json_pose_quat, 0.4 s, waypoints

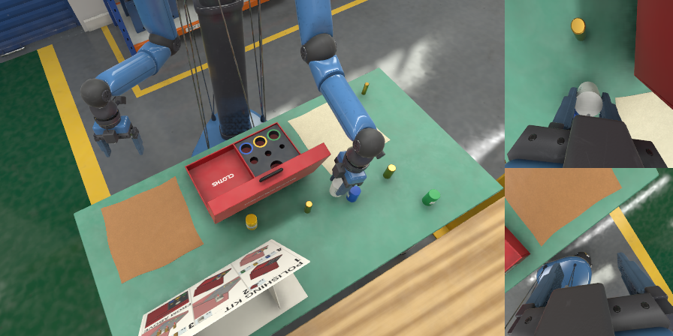R 355 -389 942, 19 -3 -98, -15 -99 0, 94. L 591 242 886, 1 -17 -99, -100 -4 0, 41. Base. Camera 998 -77 1843, -48 7 -88, 20 98 -4
{"right": {"position": [0.355, -0.389, 0.942], "rotation": [0.006, 0.992, -0.075, 0.097], "gripper": 0.094}, "left": {"position": [0.591, 0.242, 0.886], "rotation": [0.059, 0.718, -0.691, 0.062], "gripper": 0.041}, "base": [0.000, 0.000, 0.000]}

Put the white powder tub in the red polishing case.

{"right": {"position": [0.355, -0.390, 0.942], "rotation": [0.007, 0.993, -0.073, 0.092]}, "left": {"position": [0.586, 0.249, 0.943], "rotation": [0.057, 0.755, -0.650, 0.063], "gripper": 0.030}}
